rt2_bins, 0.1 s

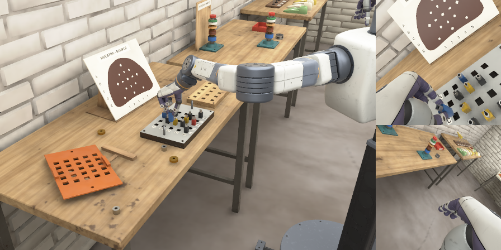R 398 -341 328, 0 0 -100, 88 -48 0, 96, tips 15 -12 123, 21 106 124, 4 106 125, -13 107 122, -28 104 102. L 383 603 94, 0 0 -100, -81 -59 -1, 2, tips 15 -34 124, 16 -58 125, 7 -45 63, -10 -43 56, -22 -42 51. Base. Camera -732 1107 726, 77 -40 -49, -46 -89 0

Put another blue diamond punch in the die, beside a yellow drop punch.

0 128 128 128 128 128 128 0 128 128 128 128 128 128 128 128 128 128 128 128 128 128 128 128 128 125 128 128 128 255 128 128 128 128 128 128 128 128 128 128 128 128 128 128 128 128 128 128
